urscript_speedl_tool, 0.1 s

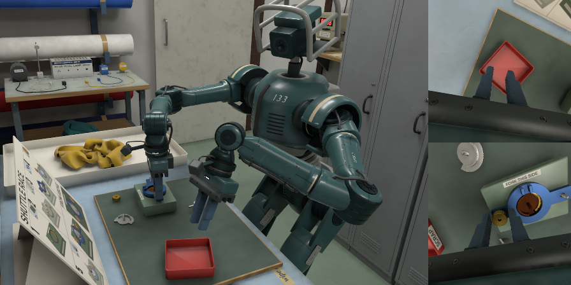R -144 579 986, 1 100 -1, -26 2 97, 30. L -17 511 743, -30 93 -22, -60 -1 80, 22. Base. Camera 659, 1 39 92, 100 -3 0

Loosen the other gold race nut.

speedl(in_tool([0.000, -0.001, 0.000, -0.04, 0.00, 2.12]), a=5) # right
rq_move(184) # right
speedl(in_tool([0.000, 0.000, 0.000, 0.00, 0.00, 0.00]), a=5) # left
rq_move(203) # left
set_base([0.000, 0.000, 0.00])
